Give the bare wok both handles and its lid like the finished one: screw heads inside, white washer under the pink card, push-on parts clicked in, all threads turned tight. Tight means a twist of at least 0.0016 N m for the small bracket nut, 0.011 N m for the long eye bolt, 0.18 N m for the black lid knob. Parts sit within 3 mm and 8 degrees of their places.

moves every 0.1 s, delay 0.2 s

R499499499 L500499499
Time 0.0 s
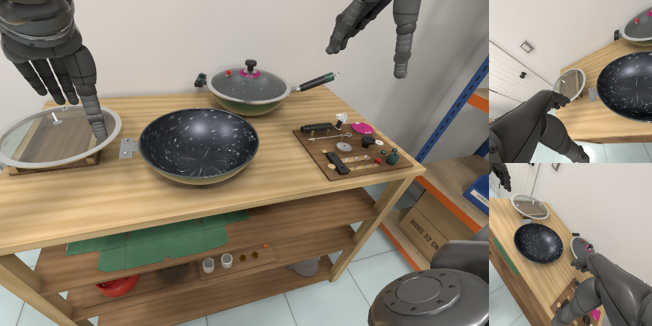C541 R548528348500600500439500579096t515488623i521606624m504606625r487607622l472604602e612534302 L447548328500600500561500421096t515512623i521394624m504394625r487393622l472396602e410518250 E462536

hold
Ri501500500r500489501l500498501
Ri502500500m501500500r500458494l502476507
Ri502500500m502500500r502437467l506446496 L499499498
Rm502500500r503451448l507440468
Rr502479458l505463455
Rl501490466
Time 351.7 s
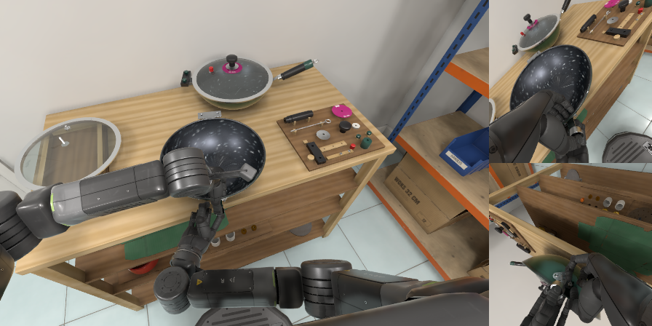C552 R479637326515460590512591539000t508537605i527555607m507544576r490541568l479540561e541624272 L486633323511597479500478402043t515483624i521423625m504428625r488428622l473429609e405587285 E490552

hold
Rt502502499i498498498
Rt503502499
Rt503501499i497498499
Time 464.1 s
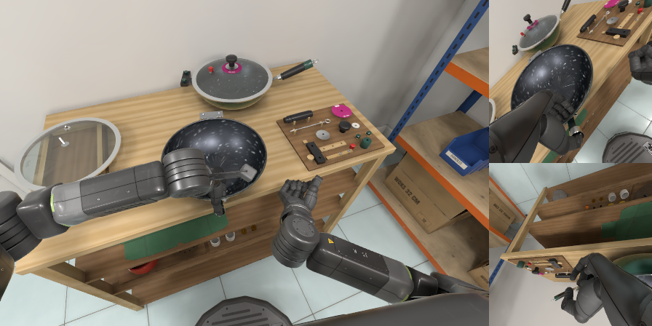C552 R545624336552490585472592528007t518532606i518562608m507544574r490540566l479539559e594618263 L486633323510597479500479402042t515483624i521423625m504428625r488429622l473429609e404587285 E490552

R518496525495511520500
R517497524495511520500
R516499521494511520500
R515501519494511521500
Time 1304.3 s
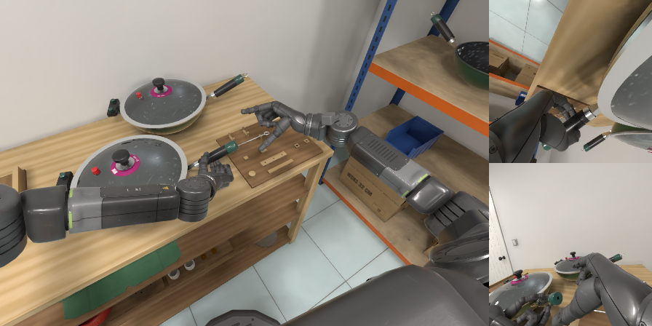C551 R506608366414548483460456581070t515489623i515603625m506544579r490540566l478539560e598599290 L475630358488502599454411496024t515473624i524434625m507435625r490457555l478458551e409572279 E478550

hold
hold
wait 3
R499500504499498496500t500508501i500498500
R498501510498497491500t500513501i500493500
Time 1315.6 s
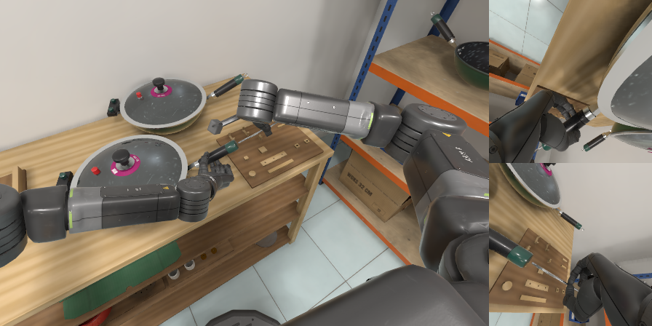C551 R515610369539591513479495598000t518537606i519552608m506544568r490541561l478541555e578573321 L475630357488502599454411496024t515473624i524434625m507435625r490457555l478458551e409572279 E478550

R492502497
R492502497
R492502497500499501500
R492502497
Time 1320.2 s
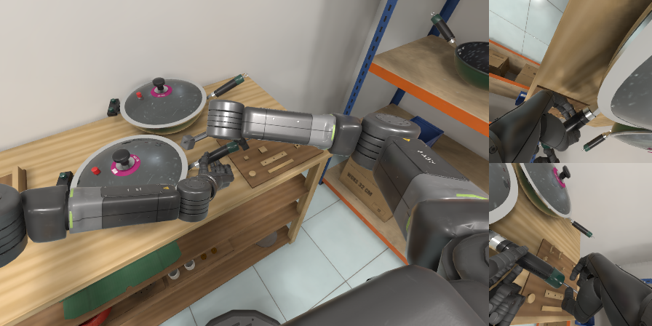C551 R500618365539591513479495598006t517532607i518562608m506543574r490540566l479539559e564579323 L475630357488502599454411496024t515473624i524434625m507435625r490457555l478458551e410572279 E478550

R500474498497507504500
R505480500494512508500
R509485502492515510500
R510489503491515510500
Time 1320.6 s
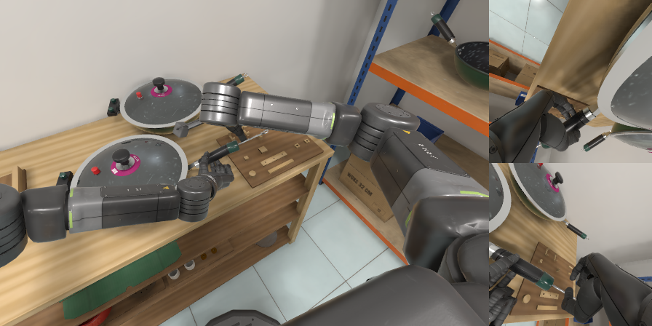C551 R499609365537592510483496598006t517532607i518562608m506543574r490540566l479539559e563574325 L475629357488502599454411496024t515473624i524434625m507435625r490457555l478458551e410572279 E478550

R509490503491515510500e505496500
R509490502491516510500e508488502
R509490502492516511500e511481503
R510490502492516511500e513481502
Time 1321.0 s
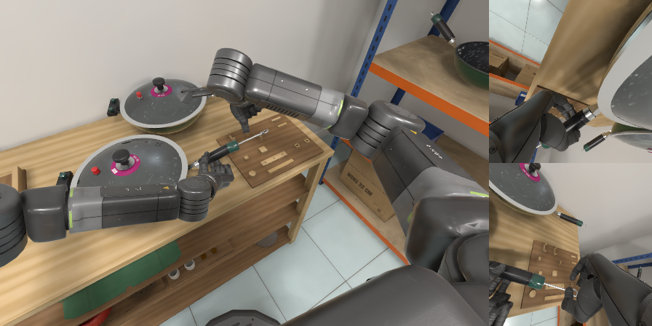C551 R502604365523597492504508600006t517532607i518562608m506543574r490540566l479539559e564574325 L475629357488502599454411496024t515473624i524434626m507435625r490457555l478458551e410572279 E478550

R510490502492516510500e513481501
R509490501492515510500e514482500
R507492501493513508500e512483500
R506494500495509506500e508487500
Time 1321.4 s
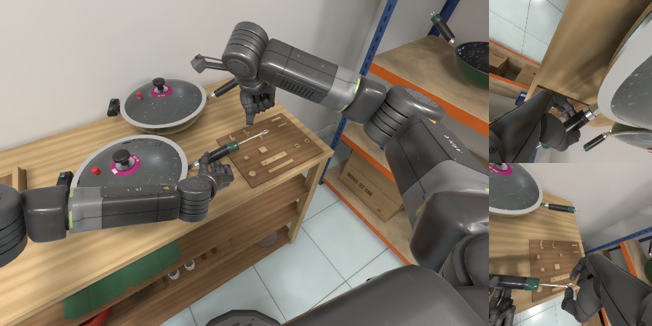C551 R506601366504597477525522594006t517532607i518562608m506543574r490540566l479539559e569566326 L475630357488502599454411496024t515473624i524434626m507435625r490457555l478458551e410572279 E478550

R503496500497505503500e506493499
hold
hold
hold
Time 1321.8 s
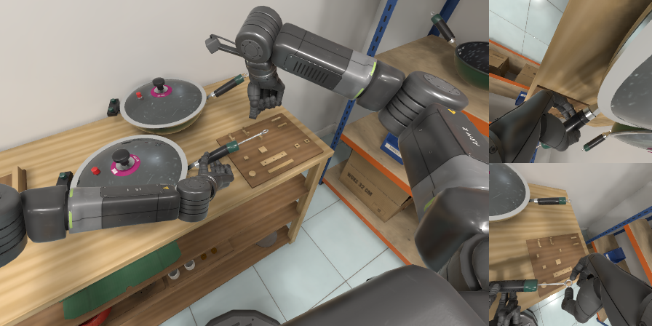C551 R508598366491595469536532588006t517532607i518562608m506543574r490540566l479539559e573561326 L475630357488502599454411496024t515473624i524434626m507435625r490457555l478458551e409572279 E478550

R499499498
Rt500499501i499502502
Rt501492509i498510511
Rt501478517i497526517
Rt500465515i498534512
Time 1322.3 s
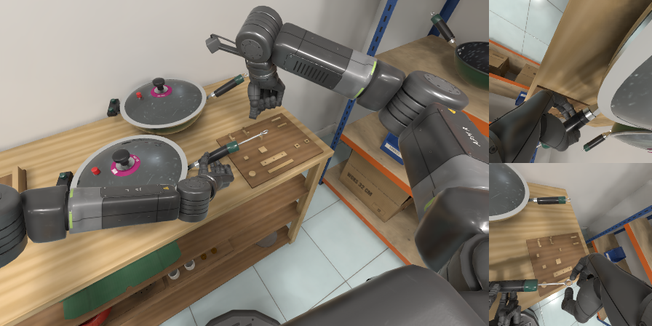C551 R508599366491595469536532588008t517531608i518563610m506543574r490540566l479539559e573561326 L475630357488502599454411496024t515473624i524434626m507435625r490457555l478458551e409572279 E478550

Rt499466506i499528503
Rt497479499i500517498
Rt497490498
hold
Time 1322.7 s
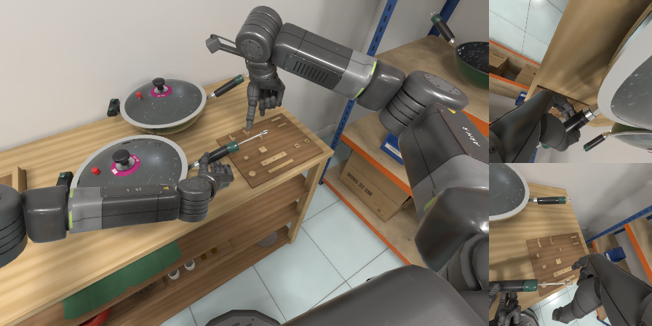C551 R508599366491595469536532588064t518494624i515601625m506543574r490540566l479539559e573561326 L475630357488502599454411496024t515473624i524434626m507435625r490457555l478458551e409572279 E478550

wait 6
R500499499500501501500t500503501i500497501
R502499499499504503500t500512502i500488502
R505501500496507505500t500517502i500483502
R510503501494511508500i500486501
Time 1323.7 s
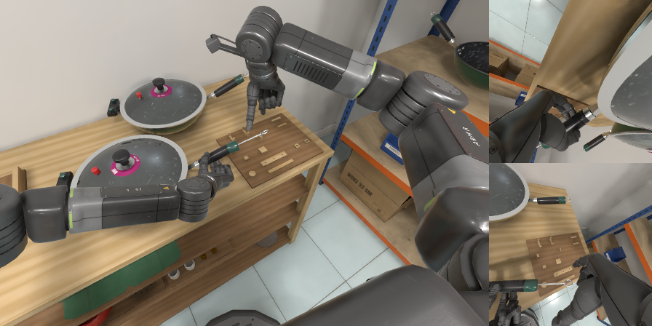C551 R508599366491595469536532588072t515488623i515605624m506543574r490540566l479539559e573561326 L475630357488502599454411496024t515473624i524434626m507435625r490457555l478458551e409572279 E478550

R513504502492515510500t500510500i500489500
R514504501491517511500t500509500i500490500
R514504501490518512500t500511500i500490500
R514504501490518512500t500510500i500489500
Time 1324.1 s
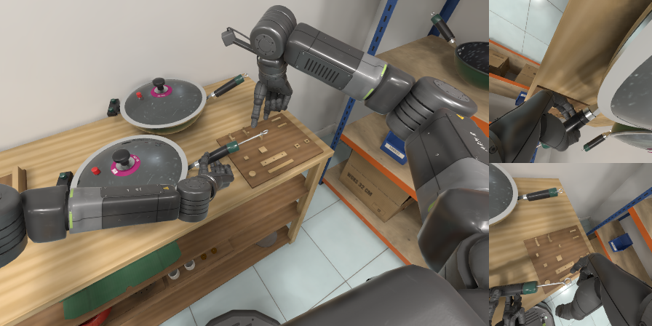C551 R511600367476590465545543579045t515505625i515587626m506543574r490540566l479539559e578563324 L475630357488502599454411497024t515473624i524434626m507435625r490457555l478458551e410572279 E478550

R514504501491517511500t500509500i500488500
R513505501491517511500t500508500
R514505501491518512500t500510500i500493500
R514505500491517512500t501505499i501492499
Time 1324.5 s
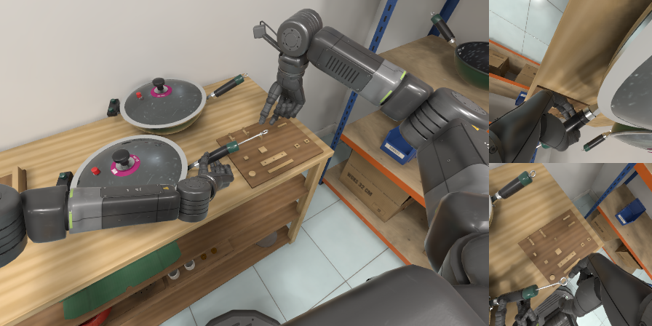C551 R516602368452579462553561559026t515517625i515573626m506543574r490540566l479539559e584566320 L475630357488502599454411497024t515473624i524434626m507435625r490457555l478458551e409572279 E478550

R514505500491517511500t502519494i503478493m500500497r500500498l500500499
R513505500491517511500t500502499i500498499m499500500r500500501l500500501e517503488
R513505500491517512500t501511498i501493498m500500499r500500499l500500499e518502487
R512505499491516511500t499494502i498511503m500500502r500500501l500500501
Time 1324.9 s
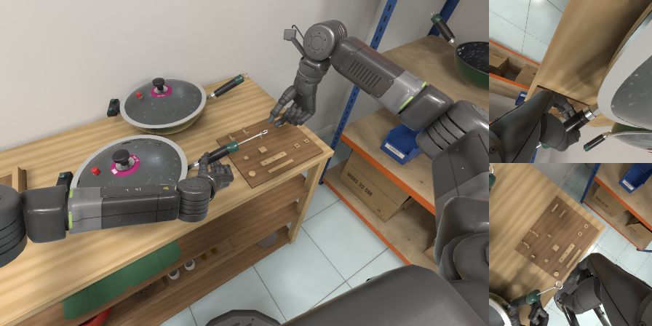C551 R521604369430564468554576536007t516529623i516558624m506543574r490540565l479539559e591569315 L475630357488502599454411497024t515473624i524434626m507435625r490457555l478458551e409572279 E478550

R509506499492515510500t499495502
R500506498495510507500m500500501
R492506497498505503500
R491503496
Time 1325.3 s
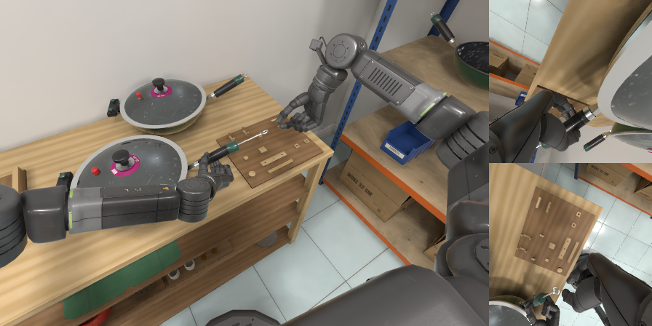C551 R525606370415548479546588513007t515531624i515562625m506544574r490540566l478539559e598570310 L475630357488502599454411496024t515473624i524434626m507435625r490457555l478458551e409572279 E478550

hold
R499499498500500500500
hold
hold
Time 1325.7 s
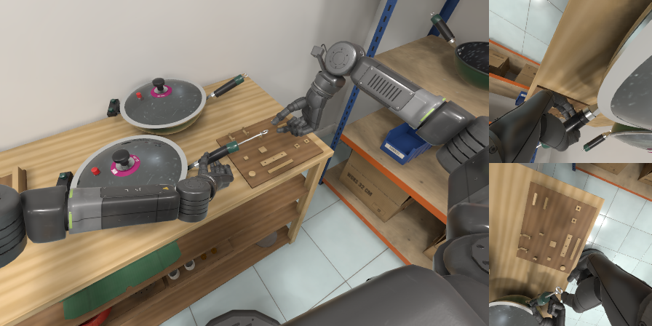C551 R523608369413545482544589509011t515528625i515564625m506544575r490540566l478539560e598572309 L475630357488502599454411497024t515473624i524434626m507435625r490457555l478458551e409572279 E478550

hold
hold
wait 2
R498499498496502499500
R496499498492504498500
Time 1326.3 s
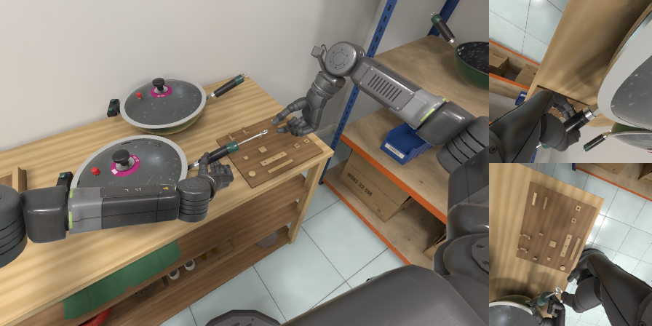C551 R523608369412545482544589509011t515528625i515564625m506544575r490540566l478539560e598572309 L475630357488502599454411496024t515473624i524434626m507435625r490457555l478458551e409572279 E478550

R493500498488506497500
R491501497484508496500
R490502496483508496500
R490502496486507497500
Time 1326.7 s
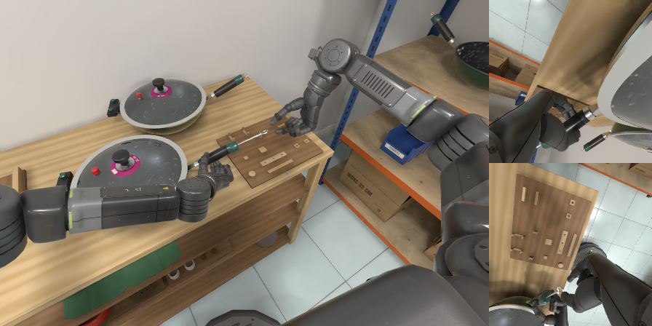C551 R522609369413545482547588494011t515528625i515564625m506544575r490540566l478539560e595572312 L475630358488502599454411496024t515473624i524434626m507435625r490457555l478458551e409572279 E478550

R489503496491505498500
R489504496495503499500
R491503496
R494501497500500500500
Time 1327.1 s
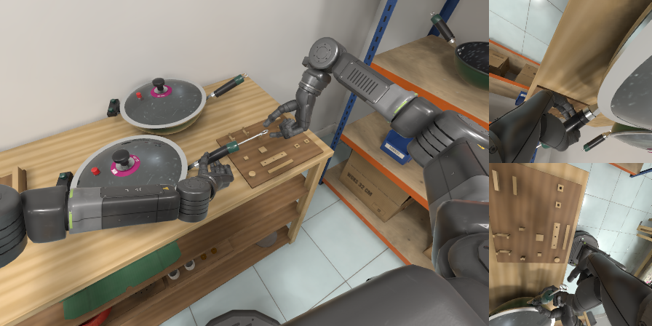C551 R517610368413545482548584474011t515528625i515564625m506544575r490540566l478539560e588573316 L475630357488502599454411496024t515473624i524434626m507435625r490457555l478458551e409572279 E478550

R497500498
hold
hold
hold
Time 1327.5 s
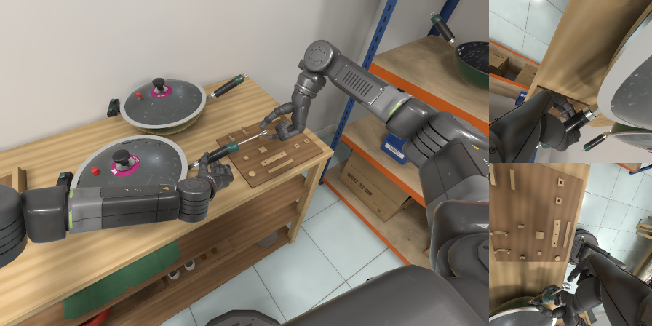C551 R515611367413545482548583473011t515528625i515564625m506544575r490540566l478539560e587574316 L475630357488502599454411496024t515473624i524434626m507435625r490457555l478458551e409572279 E478550

Rt500507500i500496501
hold
Rt500506500i501494500
Rt500506500i501492500
Rt500505500i501493500
Rt500506500i501493499
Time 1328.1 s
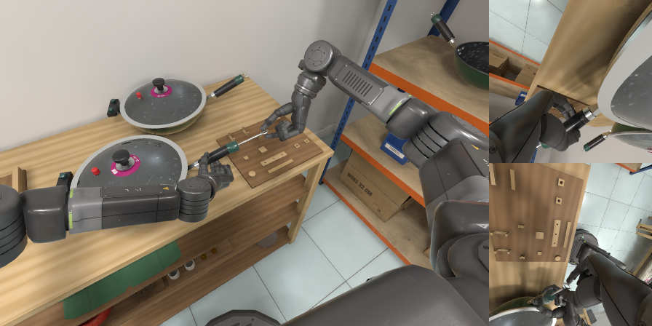C551 R515611367413545482548583473003t515534625i515560626m506544575r490540566l478539560e587574316 L475630357488502599454411496024t515473624i524434626m507435625r490457555l478458551e409572279 E478550

Rt500506500
Rt500505498i501493498m500500499l501500499
Rt501509496i502489496m500500497r500500497l501500497
hold
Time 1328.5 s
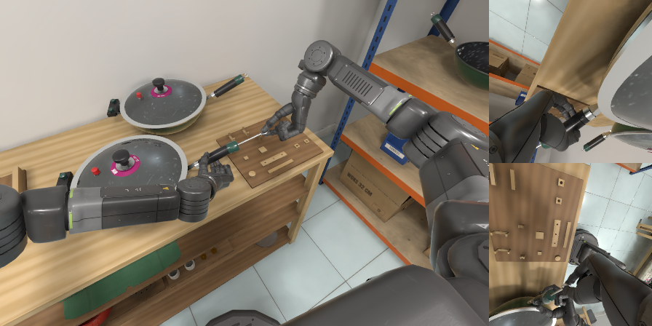C551 R515611367413545482548583473000t515540625i517553626m506543575r490540566l478539560e587574316 L475630357488502599454411496024t515473624i524434626m507435625r490457555l478458551e409572279 E478550

Rm500500497r500500497l501500497
Ri501493498m500500497r500500497l501500498
Rm500500497l500500498
Rm500500497r500500497l500500498
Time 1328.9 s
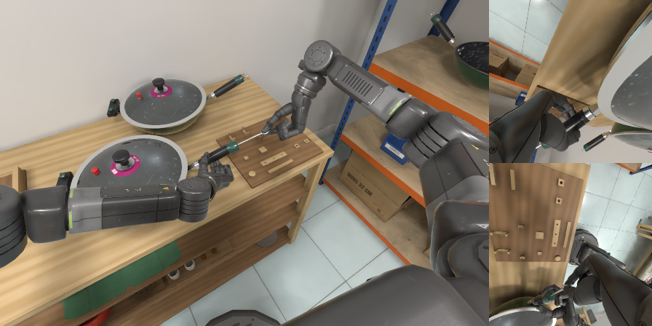C551 R515611367413545482548583473000t515542624i517549625m506544571r491540563l479539557e587574316 L475630357488502599454411496024t515473624i524434626m507435625r490457555l478458551e409572279 E478550

Li500505499m498510496
R498498498m500500497r499500497l500501498
R495497498
R492498498t502508498m500500497r500501498l500501498
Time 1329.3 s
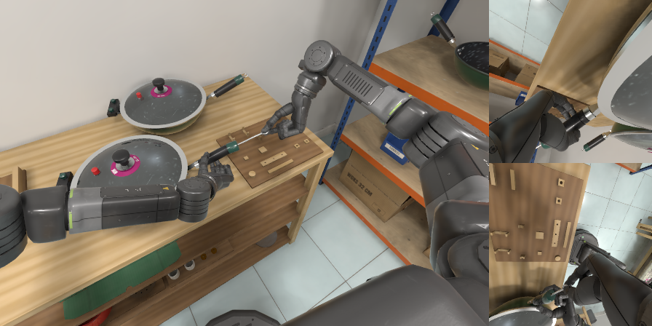C551 R515611367413545482548583473000t515541624i517550625m506544568r491540559l479539554e587574316 L475630357488502599454411496024t515473624i524434626m506435625r490457555l478458551e409572279 E478550

R489499497
R487500496
R486502496m500501498r499501499l500501499
R487504496
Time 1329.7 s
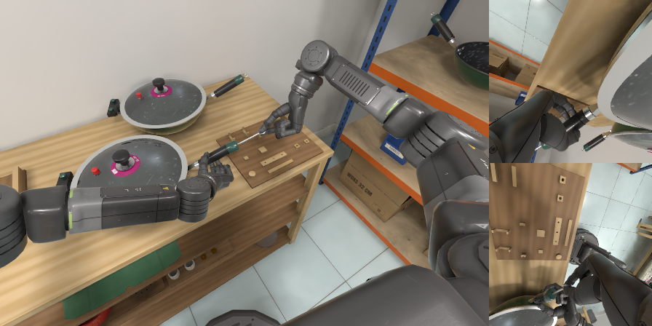C551 R513611367413545482548583473000t515541624i517550625m506544564r490541557l479541552e585575317 L475630357488502599454411496024t515473624i524434626m505435625r490457555l478458551e409572279 E478550

R487505496
R488505496r500502499
R488505496
R488505495
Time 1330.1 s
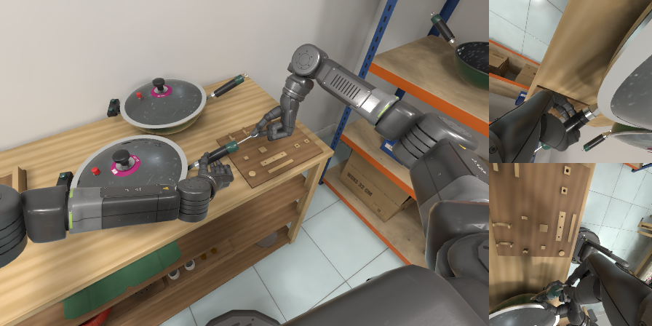C551 R507613366413545482548583473000t515541624i517550625m506545562r490541556l478542551e582576318 L475630357488502599454411496024t515473624i524434626m505435625r490457555l478458551e409572279 E478550

R487505495
R489504496
R491503498
R494501498
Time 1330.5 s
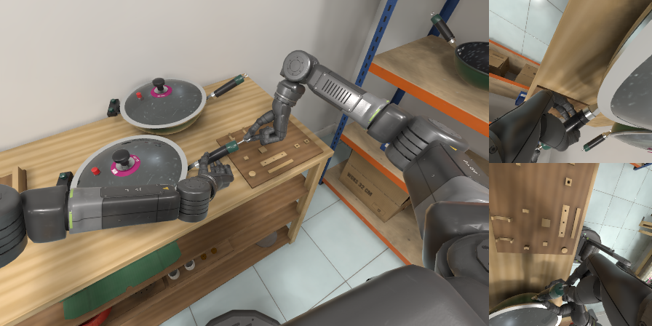C551 R502616365413545482548583473000t515541624i517550625m506545562r490543556l478542551e580578318 L475630357488502599454411496024t515473624i524434626m505435625r490457555l478458551e409572279 E478550

hold
hold
hold
Rt503509497
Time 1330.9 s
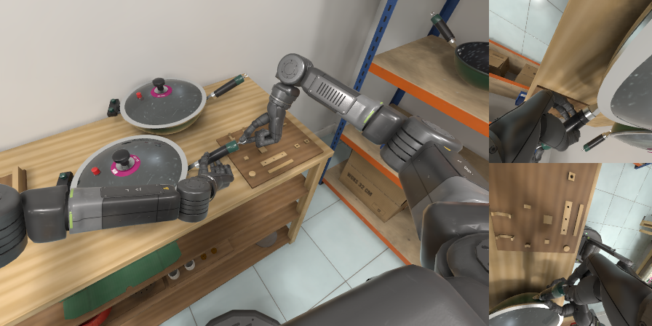C551 R500617364413545482548583473000t515541624i517550625m506545562r490543556l478542551e579579319 L475630357488502599454411496024t515473624i524434626m505435625r490457555l478458551e409572279 E478550

Lt502485496m500510496
hold
hold
R498500498
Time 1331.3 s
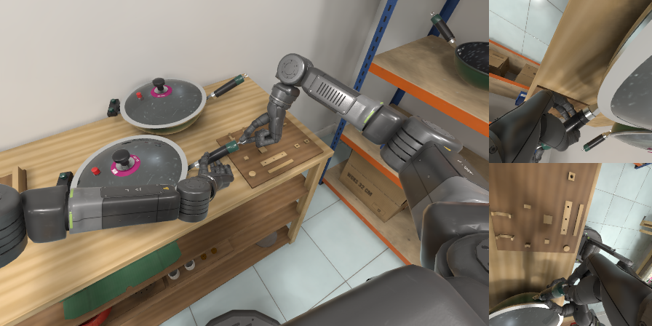C551 R500617364413545482548583473000t515541624i517550625m506545562r490543556l478542551e579579319 L475630357488502599454411496024t515473624i524434626m505435625r490457555l478458551e409572279 E478550

R497501498
R497500498
hold
hold
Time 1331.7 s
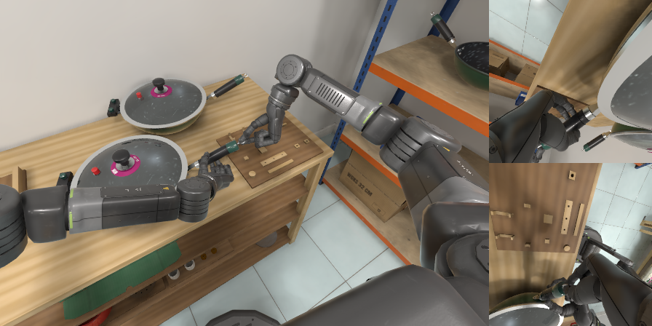C551 R499617364413545482548583473000t515541624i517550625m506545562r490543556l478542551e579579319 L475630357488502599454411497024t515473624i524434626m505435625r490457555l478458551e409572279 E478550

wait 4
R498499499
R498500498
R498500498
hold
Rt501508497i501491497
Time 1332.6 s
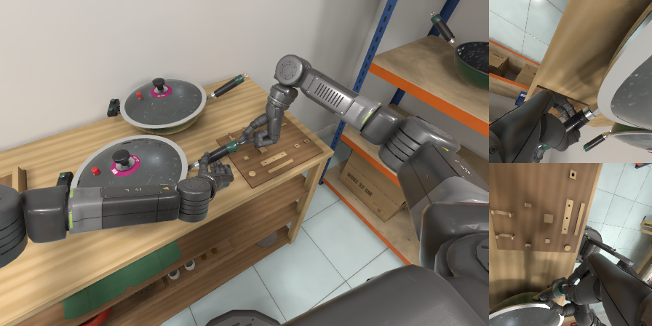C551 R499618364413545482548583473000t515541624i517550625m506545562r490543556l478542551e578579319 L475630357488502599454411496024t515473624i524434626m505435625r490457555l478458551e409572279 E478550

hold
hold
hold
hold
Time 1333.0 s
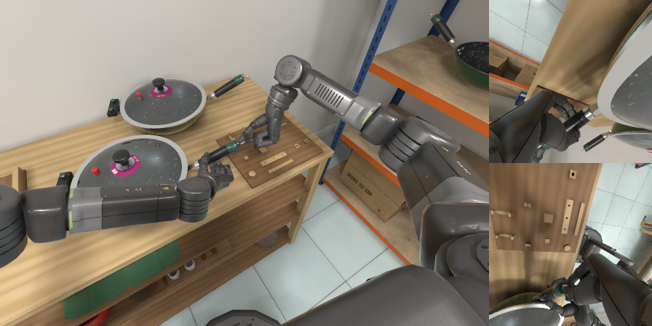C551 R499618364413545482548583473000t515540624i517549625m506545562r490543556l478542551e578579319 L475630357488502599454411496024t515473624i524434626m505435625r490457555l478458551e409572279 E478550

R498499499
R497499498t502510497
Rt501510497
hold
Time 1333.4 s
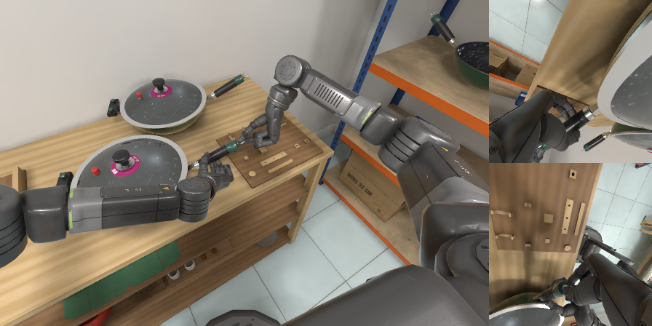C551 R499618364413545482548583473000t515540624i517549625m506545562r490543556l478542551e578579319 L475630357488502599454411496024t515473624i524434626m505435625r490457555l478458551e409572279 E478550

hold
hold
hold
hold
hold
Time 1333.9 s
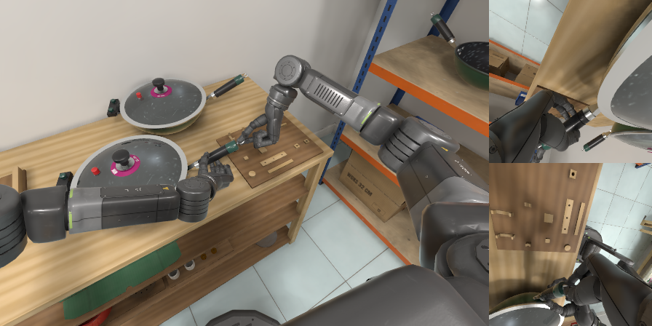C551 R499618364413545482548583473000t514540624i517549625m506545562r490543556l478542551e578579319 L475630357488502599454411496024t515473624i524434626m505435625r490457555l478458551e409572279 E478550

R499499499
R501498499
hold
hold
hold
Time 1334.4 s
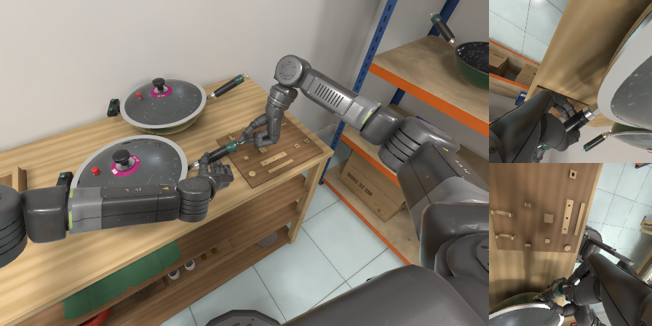C551 R499618364413545482548583473000t514540624i517549625m506545562r490543556l478542551e578579319 L475630357488502599454411497024t515473624i524434626m505435625r490457555l478458551e409572279 E478550

hold
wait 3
R498499499
R497499498
hold
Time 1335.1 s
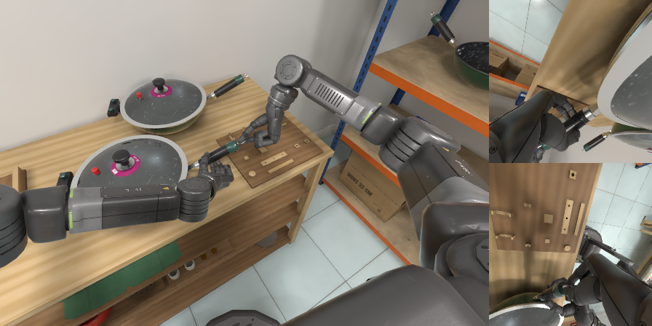C551 R499618364413545482548583473000t514540624i517549625m506545562r490543556l478542551e578579319 L475630357488502599454411496024t515473624i524434626m505435625r490457555l478458551e409572279 E478550

Lt501485496i499506498m501510496
hold
hold
hold
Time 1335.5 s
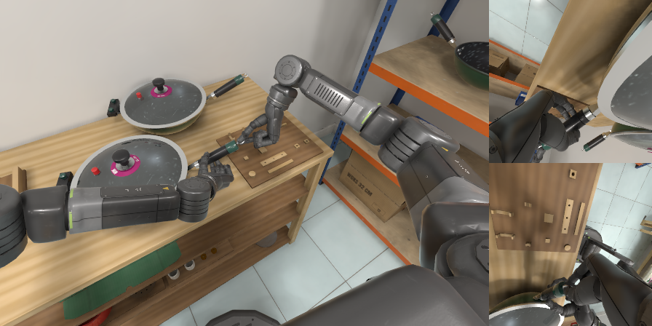C551 R499618364413545482548583473000t514540624i517549625m506545562r490543556l478542551e578579319 L475630357488502599454411496024t515473624i524434625m506435625r490457555l478458551e409572279 E478550

hold
hold
R500499499t501505499i500498500m500499505r500499502l500500503
Rt501500500i500502501m500498507r500498506l500499503
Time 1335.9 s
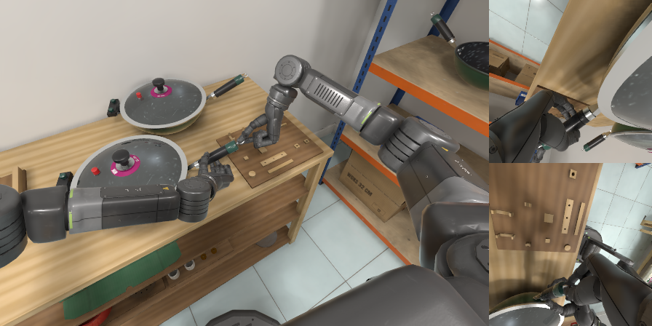C551 R499618364413545482548583473000t514540624i517549625m506545562r490543556l478542551e578579319 L475630357488502599454411496024t515473624i524434625m507435625r490457555l478458551e409572279 E478550

R500498499t501495500i499507501m500498508r500499504l501498506
Rt501488500i498512500m500500506r500497504l500499503
Rt501483500i498519499m500501504r500498504
Ri499515500l500500502
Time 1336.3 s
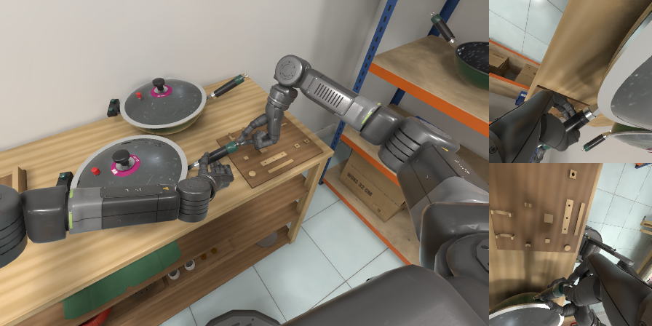C551 R499618364413545482548583473000t515535624i516555626m506542571r490541561l478540556e578579319 L475630357488502599454411496024t514473624i524434625m507435625r490457555l478458551e409572279 E478550

Rt500494500i499508500m500500502
R500499499503499501500t499500500m500500501r500500502
R500499499519490504500t500501500r500501501l501500501e516498494 Lt502485496i499505499
R500500499536481508500t500501500r500501501
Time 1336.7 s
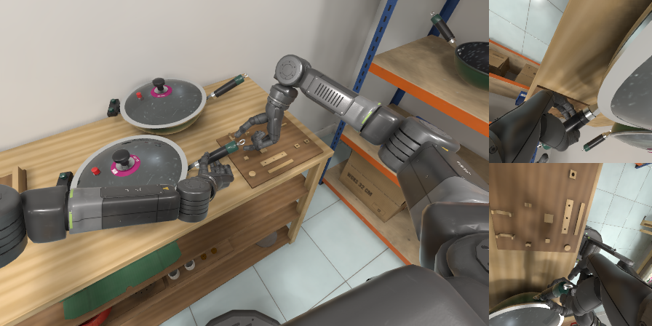C551 R499617364412545482548584474018t515523625i515569625m506543574r490539564l478540558e578579319 L475630357488502599454411496024t514473624i524434625m507435625r490457555l478458551e409572279 E478550

R500500498545477510500r500501501
R500499498547476510500l500499501
R500498498548476510500
R499499499548476511500
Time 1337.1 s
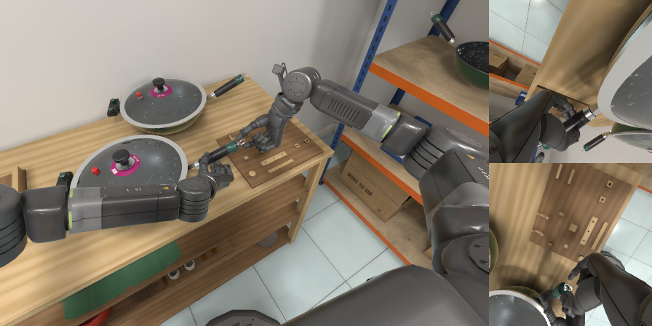C551 R499618364412545482538587530017t515524625i515569625m506543574r490540566l479540559e588579313 L475630357488502599454411496024t515473624i524434625m507435625r490457555l478458551e409572279 E478550

R499499499547476511500e526501477
R500499499545477510500
R500499499536482508500
R500499500526487506500e507498494
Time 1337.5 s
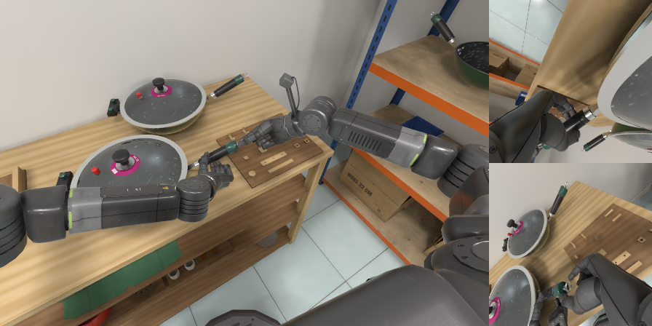C551 R499618364413545481506548587017t515524625i515569625m506543574r490540566l479539559e600581303 L475630358488502599454411496024t515473624i524434625m507435625r490457555l478458551e409572279 E478550

R499499500521490505500
R499499500520491505500e501509493
R498500498520490504500e495527486
R499499499521489504500e488544479 Lt503485496m499511495
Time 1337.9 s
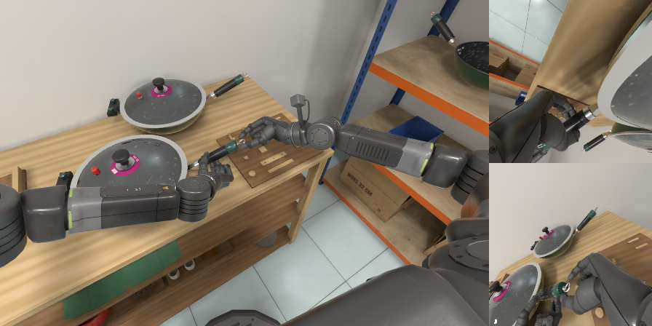C551 R499618365413545482485512598017t515524625i515569625m506543574r490540566l479539559e604580300 L475630358488502599454411497024t515473624i524434625m507435625r490457555l478458551e409572279 E478550

R499498499522488505500e479554474
R500499498523488505500e471555474
R500498499525488506500e462551477
R500498500532485507500e445550482
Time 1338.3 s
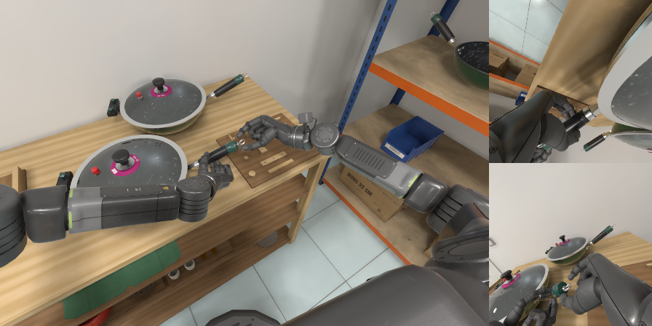C551 R499618365413545481470481594017t515524625i515569625m506543574r490540566l479539559e599596292 L475630358488502599454411496024t515473624i524434625m507435625r490457555l478458551e409572279 E478550

R500498500539481508500e435540495
R499500498544478509500
R498499498545476510500
R499497500532483507500
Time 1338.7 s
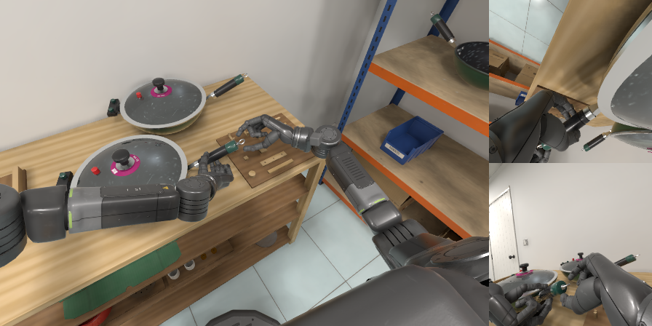C551 R499618365413545482455438565017t515525625i515569625m506543574r490540566l479539559e578616286 L475630358488502599454411496024t515473624i524434625m507435625r490457555l478458551e409572279 E478550

R500496500515493503500
hold
hold
L499498498
